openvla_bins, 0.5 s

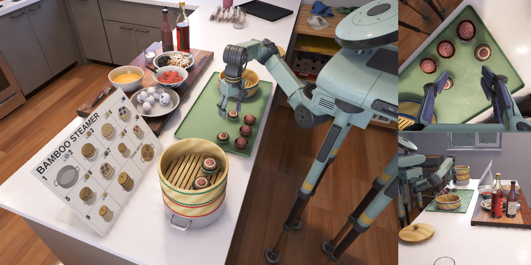R 131 -90 1106, 1 75 66, -87 33 -36, 70. Base. Camera 809, 0 -73 -68

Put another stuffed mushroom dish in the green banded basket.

146 109 189 134 116 120 149 128 128 128
